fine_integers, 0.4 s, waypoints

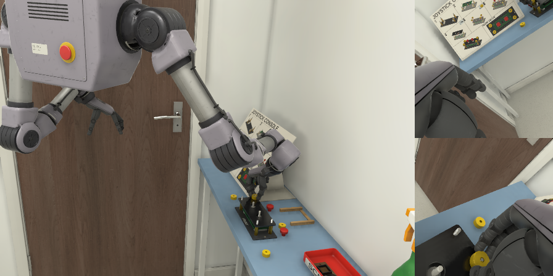R 406 -414 865, -1 -1 -100, 51 86 -1, 17, tips 15 32 124, 22 64 126, 5 64 126, -11 40 63, -27 38 57. L 320 190 1018, 0 -1 -100, -70 72 0, 96, tips 15 12 123, 26 -105 124, 5 -106 125, -16 -106 122, -40 -102 103. Base. Camera -721 -684 1484, 87 37 -34, 41 -91 6
40552,-41402,86536,-8232,-30211,179,1708,1475,3189,12435,2194,6386,12592,500,6408,12571,-1137,4005,6293,-2712,3773,5704,31961,18952,101849,11799,-29084,67,9600,1503,1200,12308,2592,-10544,12443,500,-10620,12530,-1612,-10638,12167,-3973,-10203,10318,0,0,0

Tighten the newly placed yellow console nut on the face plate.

40558,-41230,86498,-18926,-24976,75,224,1745,5173,11734,2091,5143,12172,500,5382,12148,-1141,4109,5807,-2713,3773,5422,31985,18953,101856,11805,-29092,56,9600,1500,1195,12309,2592,-10541,12444,500,-10617,12531,-1612,-10637,12167,-3972,-10202,10319,1,-5,1
